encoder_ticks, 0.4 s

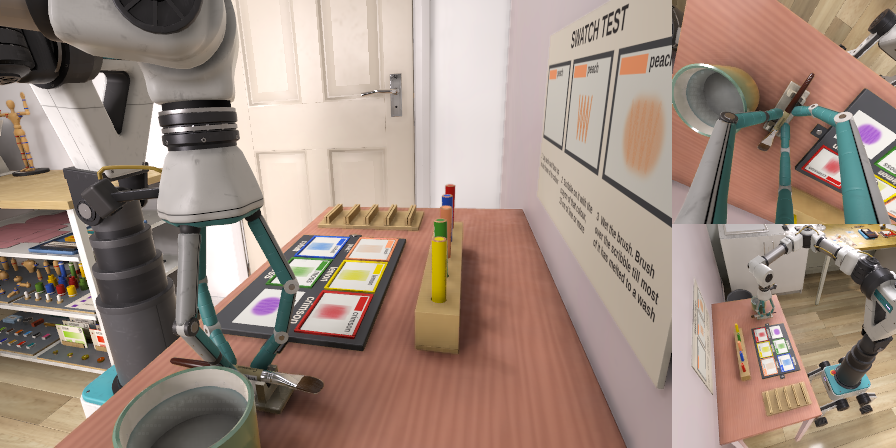R joints 107 68 -110 99 -92 80 118, 526 -369 789, 2 -7 -100, -4 100 -7, 18, tips 0 -8 199, 15 12 200, -15 11 200. Torso joints 250. Camera 732 -633 1024, -33 89 -31, 94 32 -7
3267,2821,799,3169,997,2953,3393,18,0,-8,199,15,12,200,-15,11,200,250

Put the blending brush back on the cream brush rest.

3267,2821,799,3169,996,2953,3393,20,0,-11,198,18,14,200,-18,13,200,250
